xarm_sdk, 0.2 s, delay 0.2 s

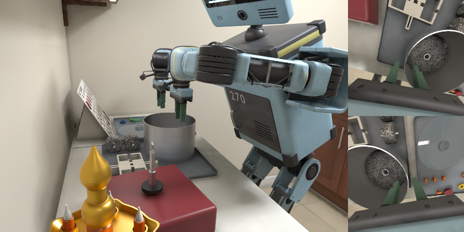R 341 -325 978, 0 1 -100, 0 -100 -1, 34. L 341 -100 979, 0 0 -100, 0 -100 0, 34. Base. Camera 731 752 1261, -38 -88 -28, -92 39 2
right.set_servo_cartesian([340.6, -324.7, 977.6, -179.3, 0.0, -0.1])
right.set_gripper_position(263)
left.set_servo_cartesian([341.3, -100.4, 979.1, -180.0, 0.0, 0.2])
left.set_gripper_position(265)
base.move(0.0, 0.0, 0.0)

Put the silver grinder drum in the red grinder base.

right.set_servo_cartesian([339.6, -329.0, 933.4, -179.3, 0.0, -0.1])
left.set_servo_cartesian([340.3, -99.5, 933.9, -180.0, 0.0, 0.1])
